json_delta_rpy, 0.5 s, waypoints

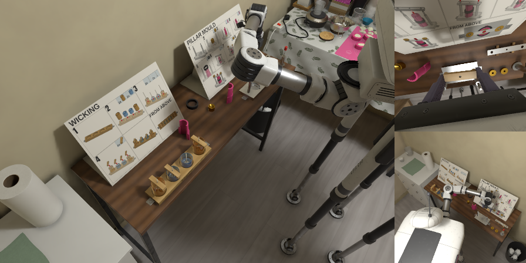R 606 -303 152, 0 0 -100, -34 -94 0, 70. Base. Camera 528 782 961, 18 -58 -79, -96 -30 0

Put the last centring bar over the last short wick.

{"arm": {"position": {"x": 42.4, "y": 177.7, "z": 11.6}, "rotation": {"roll": -0.1, "pitch": 0.4, "yaw": 27.3}, "grip": 0.55}, "base": {"forward": 0.1, "left": -0.1, "turn_left": 0.0}}
